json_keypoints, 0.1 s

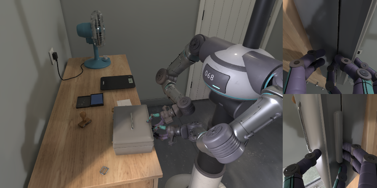R 282 -135 72, 82 -29 -50, -47 17 -87, 28, tips 0 -17 95, 8 22 96, -8 22 96. L 276 -101 47, 68 -65 -34, 25 -23 94, 13, tips 0 13 96, 8 -11 97, -8 -11 97. Camera 586 413 642, -36 -75 -55, -90 43 0
{"right": {"points": [184.0, -100.6, 131.1, 293.5, -139.0, 92.4, 271.3, -131.1, 51.0], "thumb": [0.0, -17.3, 95.4], "index": [7.6, 21.7, 96.4], "middle": [-7.6, 21.6, 96.3]}, "left": {"points": [194.1, -23.6, 87.6, 280.1, -104.9, 62.1, 272.0, -97.3, 31.4], "thumb": [0.0, 12.6, 96.2], "index": [7.6, -11.3, 96.5], "middle": [-7.6, -11.3, 96.5]}}

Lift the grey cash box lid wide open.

{"right": {"points": [184.2, -100.7, 130.7, 290.0, -137.8, 85.1, 275.3, -132.5, 57.6], "thumb": [0.0, -10.9, 93.7], "index": [7.6, 17.5, 95.7], "middle": [-7.6, 17.4, 95.6]}, "left": {"points": [199.4, -25.2, 84.5, 285.6, -106.5, 59.1, 277.4, -98.8, 28.2], "thumb": [0.0, 12.9, 95.6], "index": [7.6, -11.6, 96.6], "middle": [-7.6, -11.6, 96.6]}}
